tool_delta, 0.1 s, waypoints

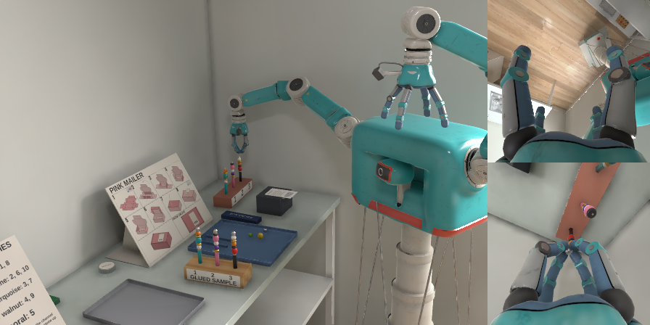R -44 692 2282, 1 100 0, -71 1 71, 8, tips 0 -10 123, 10 0 123, 0 11 123, -11 0 123. L 378 314 1231, -1 100 0, -75 -1 67, 126, tips 0 73 123, 73 0 123, 0 -73 123, -73 0 123. Base. Camera 1713, -1 31 95, 100 4 0

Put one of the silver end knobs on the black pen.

R490516500499500502492t500507496i490500494m500490495r510500495 L500500500501500500500 B500500499
